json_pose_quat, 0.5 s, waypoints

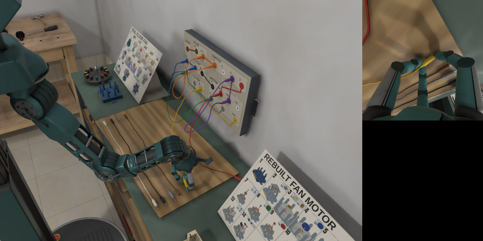R 487 -218 876, 0 -2 -100, -91 -41 1, 23, tips 0 -10 153, 36 21 152, -7 4 154. Base. Camera 121 -834 1766, 38 67 -63, 88 -48 2
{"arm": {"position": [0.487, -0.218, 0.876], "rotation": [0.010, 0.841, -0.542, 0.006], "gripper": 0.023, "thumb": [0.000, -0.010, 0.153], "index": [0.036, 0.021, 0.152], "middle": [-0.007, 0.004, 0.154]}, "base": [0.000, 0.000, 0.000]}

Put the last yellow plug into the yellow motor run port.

{"arm": {"position": [0.488, -0.219, 0.873], "rotation": [0.010, 0.840, -0.542, 0.006], "gripper": 0.018, "thumb": [0.000, -0.007, 0.152], "index": [0.034, 0.020, 0.153], "middle": [-0.006, 0.003, 0.151]}}
